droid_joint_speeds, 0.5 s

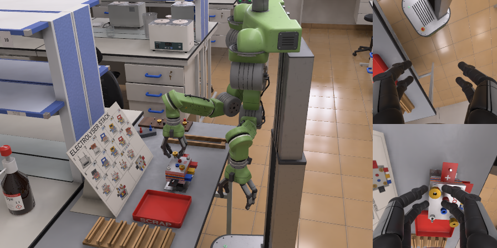R joints -36 -15 46 84 63 -148 -77, 378 34 122, 1 7 -100, -100 10 0, 27, tips 19 -21 147, 18 21 147, -18 21 147, -18 -20 147. L joints 78 -65 54 119 54 -140 -58, 113 347 131, 0 0 -100, -83 56 0, 93, tips 18 54 147, 18 -54 147, -18 -55 146, -18 55 147. Torso joints 826. Base. Camera 180 1517 1076, 8 -88 -48, -100 -8 -4

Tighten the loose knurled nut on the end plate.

[-0.01, -0.02, 0.09, -0.15, 0.16, -0.17, -2.07, 0.79, 0.000, 0.000, 0.000, 0.000, 0.000, 0.000, 0.000, 0.000, 0.000, 0.000, 0.000, 0.000, 0.00, 0.16, -0.22, 0.09, 0.05, -0.06, 0.05, 0.26, 0.000, 0.000, 0.000, 0.000, 0.000, 0.000, 0.000, 0.000, 0.000, 0.000, 0.000, 0.000, 0.015, 0.000, 0.000, 0.000]
